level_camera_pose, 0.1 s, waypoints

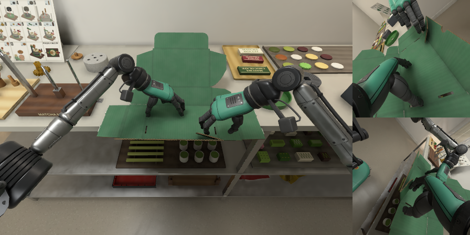R 127 398 311, 0 99 13, -100 0 5, 54, tips 15 12 124, 23 81 126, 6 82 125, -10 40 67, -21 39 60. L -40 440 420, 3 100 3, -100 3 -8, 96, tips 15 13 122, 24 -106 124, 7 -107 125, -10 -40 66, -21 -39 60. Base. Head 0 41. Camera 1304, 0 74 67, 100 0 0
R532600328500599513400500505054t500500500i500500500m500500500r500500500l500500500 L490610355503600503400503492096t500500500i500500500m500500500r500500500l500500500 B500500500 E500500

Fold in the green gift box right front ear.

R530601326500599510400500505055i501502500r500499500l501499500 L490615354500600501400501493089t496494501m502502501r500500501
